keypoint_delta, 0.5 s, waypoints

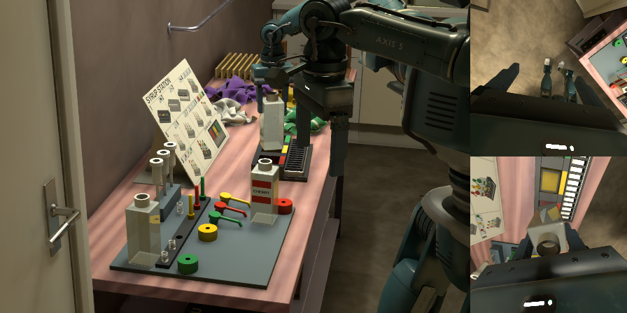R 103 686 1981, 0 100 -1, 98 0 20, 56. L 129 446 1077, 0 100 0, -33 0 95, 110. Base. Camera 884, 0 39 92, 100 0 0

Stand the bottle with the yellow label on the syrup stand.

R506519579509501529491500477 L500500500 B500500500
